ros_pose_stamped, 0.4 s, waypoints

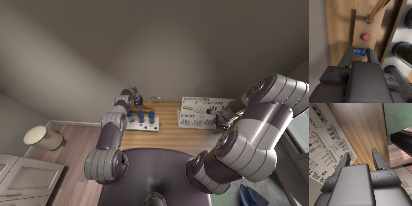R 329 -365 280, 0 0 -100, -98 22 0, 68. L 604 175 69, 0 -20 -98, -100 3 -1, 48. Base. Camera 17 4 938, 59 4 -81, 7 -100 0
right_pose: {position: {x: 0.3288, y: -0.3648, z: 0.2801}, orientation: {x: -0.626, y: 0.780, z: -0.001, w: 0.001}}
right_gripper: {position: 0.0679}
left_pose: {position: {x: 0.6036, y: 0.1747, z: 0.0693}, orientation: {x: 0.694, y: -0.713, z: 0.074, w: 0.071}}
left_gripper: {position: 0.0477}
base: {forward: 0.0000, left: 0.0000, turn_left: 0.000}

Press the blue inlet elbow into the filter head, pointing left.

right_pose: {position: {x: 0.3286, y: -0.3655, z: 0.2800}, orientation: {x: -0.623, y: 0.782, z: -0.002, w: 0.003}}
left_pose: {position: {x: 0.6031, y: 0.1750, z: 0.0697}, orientation: {x: 0.694, y: -0.712, z: 0.074, w: 0.072}}
left_gripper: {position: 0.0224}
base: {forward: 0.0001, left: 0.0000, turn_left: 0.000}
